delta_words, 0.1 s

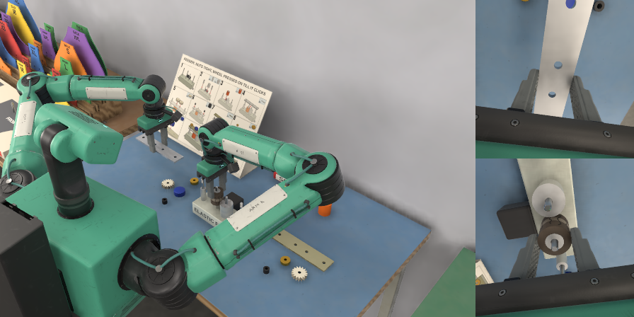R -61 957 1136, 0 100 1, -69 1 -73, 39. L -259 920 1321, 0 100 0, -69 0 -73, 39. Base. Camera 1924, 0 59 81, 100 0 0

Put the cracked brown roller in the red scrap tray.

R left 1 up 34 tipaway 0 close 5 L right 0 tipaway 0 close 6 B500500500
